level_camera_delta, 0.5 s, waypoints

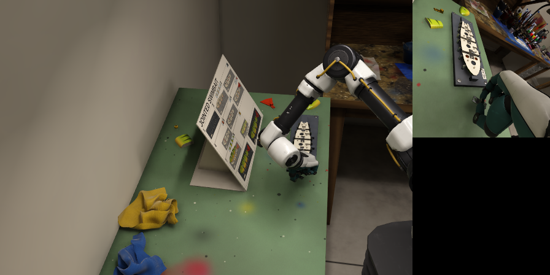R 244 1203 1265, 4 100 4, 70 -6 72, 1, tips 18 34 106, 18 57 108, 6 44 67, -10 41 60, -21 41 54. Base. Camera 1226, -3 63 78, 100 5 0

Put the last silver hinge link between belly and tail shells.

R500482500500500500499t500503499i501497498m500500500r500501498l500500499 B500500500
